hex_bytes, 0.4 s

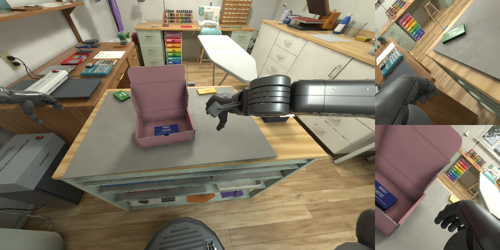R 105 321 323, -4 99 13, -32 -14 94, 62, tips 15 8 124, 21 85 126, 4 85 125, -13 86 122, -27 88 109. L -589 384 400, -1 100 0, -23 0 -97, 77, tips 15 -1 124, 22 -92 125, 4 -93 125, -13 -93 122, -27 -94 107. Base. Head -9 39. Camera 468, 2 74 67, 100 -2 0

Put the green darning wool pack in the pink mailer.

8178087FF8008008005958008008008008008008008008008008008008008008007EB80680F80080080033E800800800800800800800800800800800800800800800895A58584800800
